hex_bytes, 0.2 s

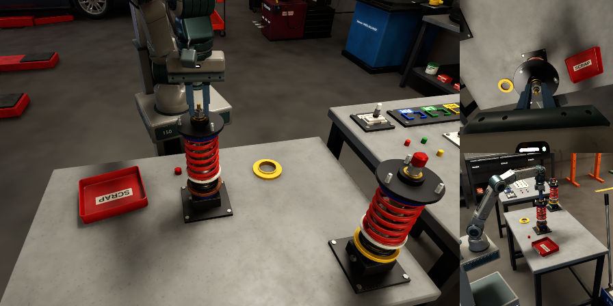R -68 319 563, -1 100 0, -100 -1 -7, 20. Base. Camera 618, 0 62 79, 100 0 0

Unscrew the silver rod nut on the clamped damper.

8008008008017FB89FB78800800800
